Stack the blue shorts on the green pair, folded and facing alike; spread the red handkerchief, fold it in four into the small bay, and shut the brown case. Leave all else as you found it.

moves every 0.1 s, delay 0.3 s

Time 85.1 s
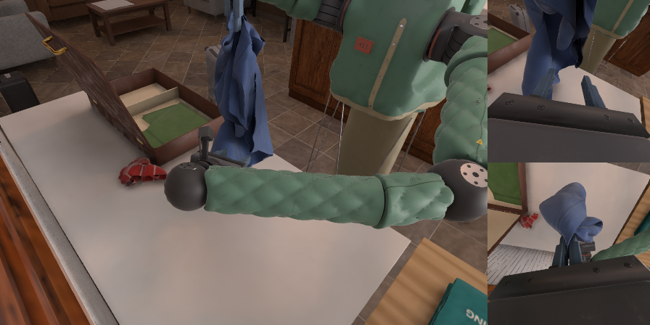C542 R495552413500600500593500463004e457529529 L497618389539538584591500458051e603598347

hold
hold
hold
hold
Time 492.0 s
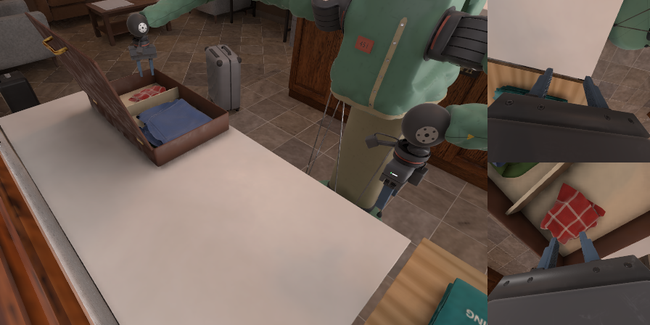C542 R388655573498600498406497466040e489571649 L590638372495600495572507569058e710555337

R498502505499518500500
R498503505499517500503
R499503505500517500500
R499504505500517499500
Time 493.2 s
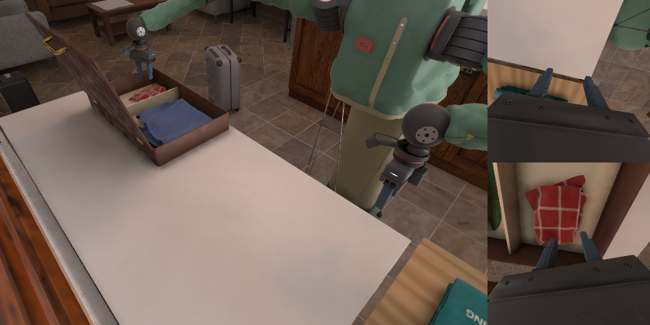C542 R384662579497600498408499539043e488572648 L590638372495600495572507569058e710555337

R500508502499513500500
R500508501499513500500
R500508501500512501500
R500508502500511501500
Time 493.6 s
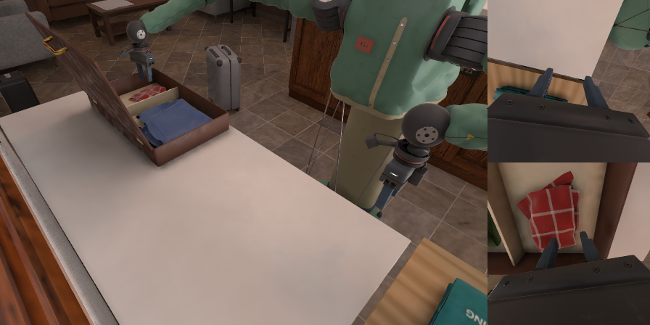C542 R384665580497600497418500557043e487573647 L590638372495600495572507569058e710555337

R500505501499507500500
hold
hold
hold
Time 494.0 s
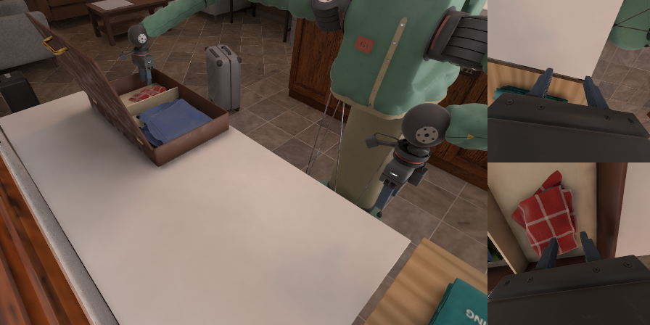C542 R383670581496600497428500570043e487573647 L590638372495600495572507569058e710555337

R501504500501499499500
R501510500501499497500
R501514500501499496500
R500512500500499497500
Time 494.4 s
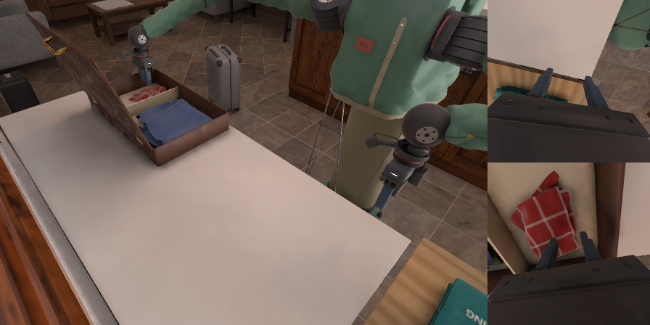C542 R383670581497600496429500570043e486574646 L590638372495600495572507569058e710555337

R500510500500499498500
R501508500
R502507500
R502507500
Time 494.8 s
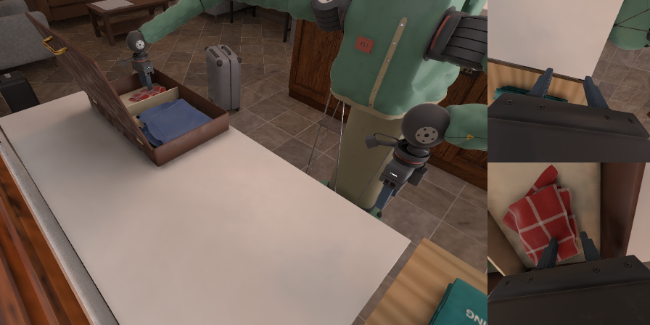C542 R382677581502600497428504569043e484577644 L590638372495600495572507569058e710555337

R501506500
R501505500
hold
hold
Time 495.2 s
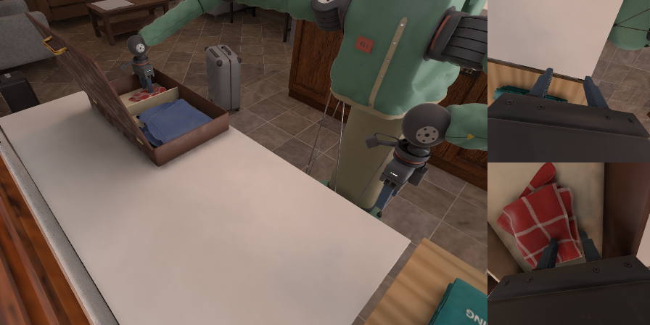C542 R383680581502600497428504569043e483578643 L590638372495600495572507569058e711555337

R501500500
hold
hold
hold
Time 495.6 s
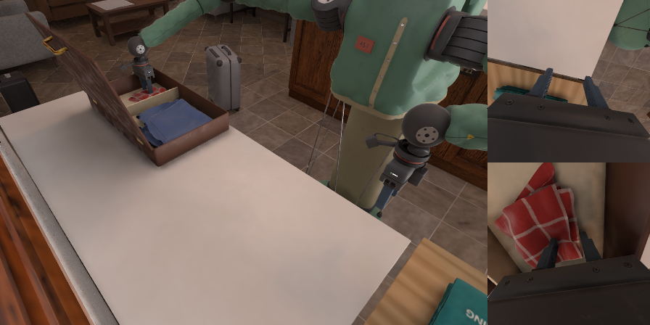C542 R382681581502600497428504569043e483578642 L590638372495600495572507569058e710555337

R502500500501500500497
R502501499501500500490
R503501499
R503501499500500501490
hold
R502501500500500500490
R502501499501500500490
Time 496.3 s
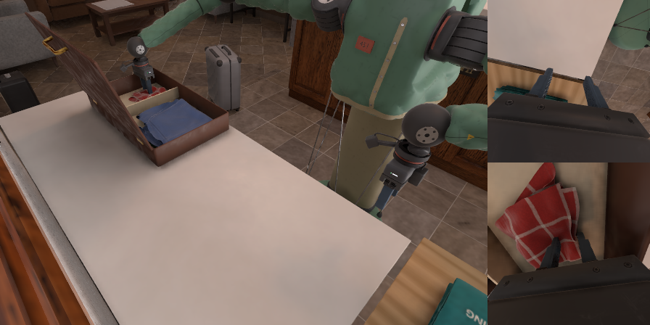C542 R383681580503600497428504569024e483578642 L590638372495600495572507569058e710555337

R502501499501500501493
R503501499
R503501500500500500500
R503501499
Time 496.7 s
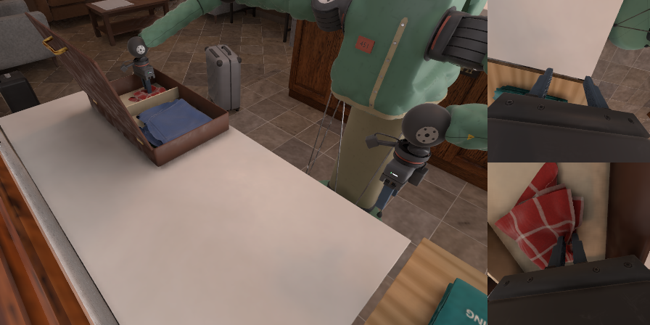C542 R383681580502600497428504569005e483578642 L590638372495600495572507569058e710555337

R503501499
hold
hold
hold
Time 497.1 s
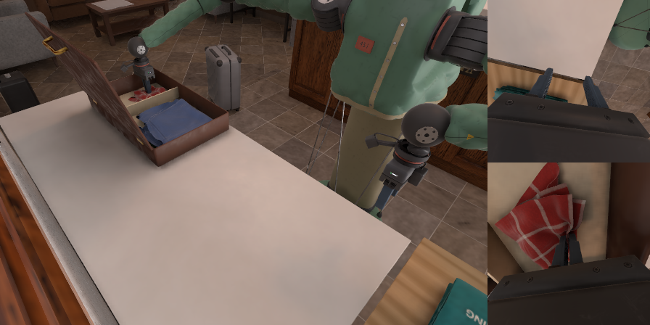C542 R384681579502600497428504569005e483578642 L590638372495600495572507569058e710555337

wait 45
R503500499
hold
R503498499
R503497499
R502497499500500500495
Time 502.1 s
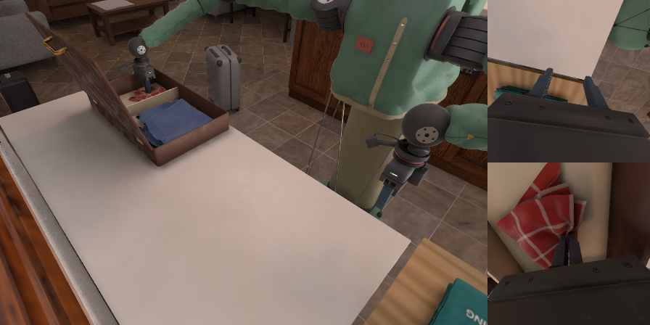C542 R384681579502600497428504569005e483578643 L590638372495600495572507569058e710555337

R502497500
hold
hold
hold
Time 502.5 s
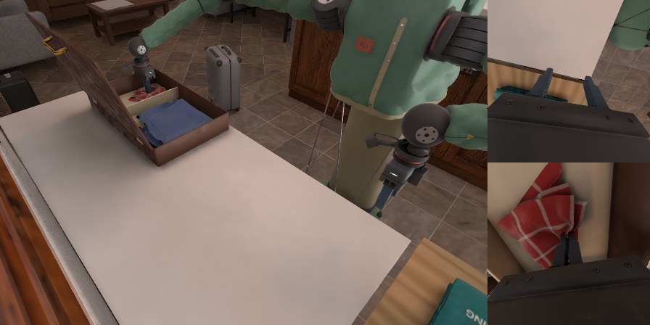C542 R384680579502600497428504569004e483578643 L590638372495600495572507569058e710555337

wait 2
R502493499
R503487498501500501500
R503484497
R503484497501500501500
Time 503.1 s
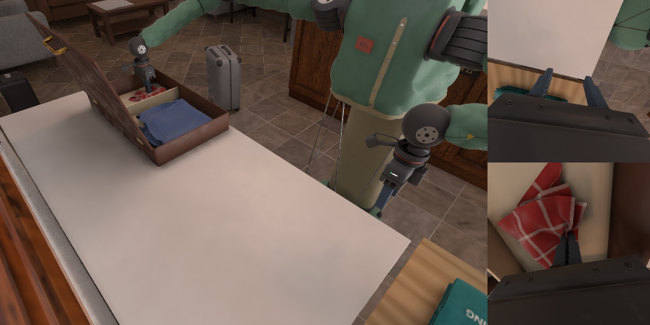C542 R384680579503600497428504569003e483578643 L590638372495600495572507569058e710555337

R504484498501500501500
R504485498501500501500
R504485498501500501500
R503486498
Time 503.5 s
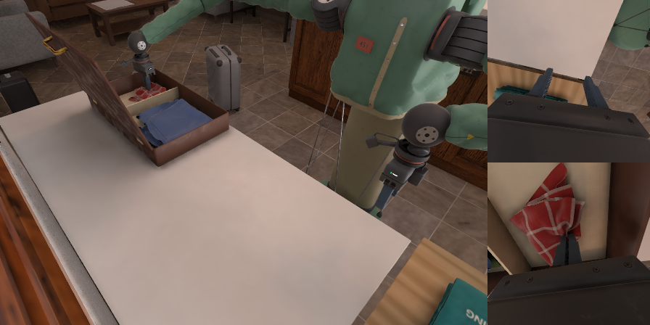C542 R385674578501600499428502569003e485576644 L590638372495600495572507569058e710555337

R502490498
hold
hold
hold
